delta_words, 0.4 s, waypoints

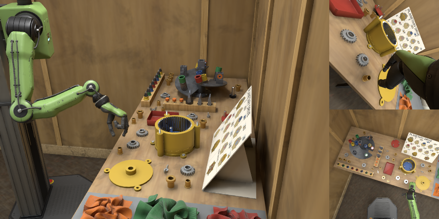R -213 682 1180, 0 93 -37, 100 -1 -1, 16, tips 15 25 124, 15 69 125, 6 44 74, -10 40 65. Base. Camera 782, -1 44 90, 100 2 0

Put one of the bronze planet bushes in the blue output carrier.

R down 76 away 1 ccw 7 close 1t499500500i500500500m500500499r500500499 B500500500
